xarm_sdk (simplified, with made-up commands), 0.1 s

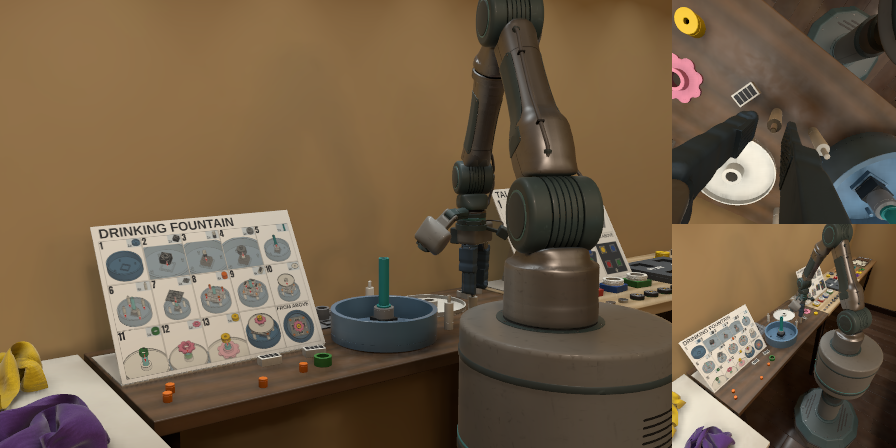R 389 -258 82, 0 1 -100, -14 99 0, 33. Base. Camera -619 1073 470, 73 -67 -14, -68 -74 -1
arm.set_servo_cartesian([389.5, -257.8, 81.6, 179.7, 0.1, -172.0])
arm.set_gripper_position(315)
base.move(0.0, 0.0, 0.0)

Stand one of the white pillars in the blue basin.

arm.set_servo_cartesian([389.0, -258.3, 67.3, 179.8, 0.1, -172.0])
base.move(0.0, 0.1, 0.0)
